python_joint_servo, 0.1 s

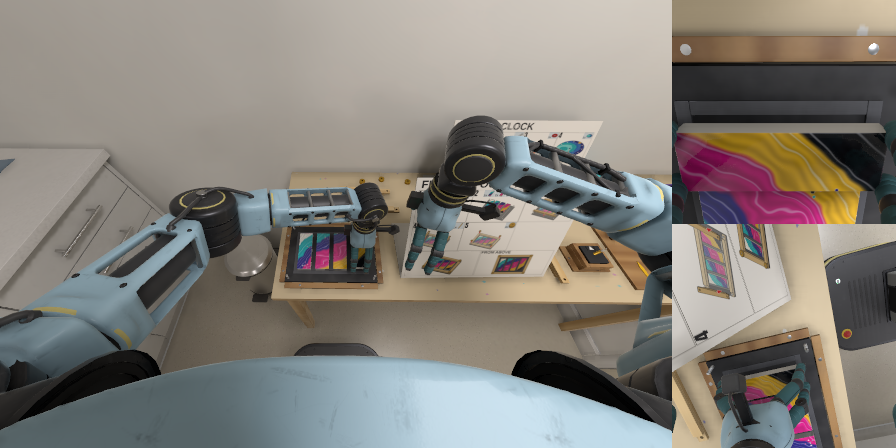R joints 72 58 -70 131 85 -100 -95, 360 -181 231, 0 0 -100, -97 24 0, 112, tips 19 -75 126, 19 75 126, -19 75 126, -19 -75 126. L joints 67 0 -96 73 -111 78 -105, 421 -69 44, 0 1 -100, -100 2 0, 112, tips 18 65 131, 19 -68 129, -19 -68 130, -19 65 131. Torso joints 761. Base. Head 0 57. Camera 123 -2 647, 54 0 -84, 0 -100 0
right.servo_j([1.249, 1.009, -1.225, 2.287, 1.486, -1.738, -1.653])
right.gripper.move(0.112)
right.move_thumb(0.019, -0.075, 0.126)
right.move_index(0.019, 0.075, 0.126)
right.move_middle(-0.019, 0.075, 0.126)
right.move_ring(-0.019, -0.075, 0.126)
left.servo_j([1.169, 0.004, -1.680, 1.271, -1.936, 1.365, -1.834])
left.gripper.move(0.112)
left.move_thumb(0.018, 0.065, 0.131)
left.move_index(0.019, -0.068, 0.129)
left.move_middle(-0.019, -0.068, 0.130)
left.move_ring(-0.019, 0.065, 0.131)
torso.move(0.761)
base.move(0.000, 0.000, 0.000)
head.move(0.001, 1.001)

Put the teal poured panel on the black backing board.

right.servo_j([1.250, 1.004, -1.226, 2.286, 1.486, -1.740, -1.650])
right.move_thumb(0.019, -0.076, 0.126)
right.move_middle(-0.019, 0.076, 0.126)
right.move_ring(-0.019, -0.074, 0.126)
left.servo_j([1.170, 0.011, -1.679, 1.276, -1.935, 1.365, -1.835])
left.gripper.move(0.102)
left.move_thumb(0.018, 0.052, 0.134)
left.move_index(0.019, -0.047, 0.135)
left.move_middle(-0.019, -0.047, 0.135)
left.move_ring(-0.019, 0.049, 0.135)
head.move(0.004, 1.000)
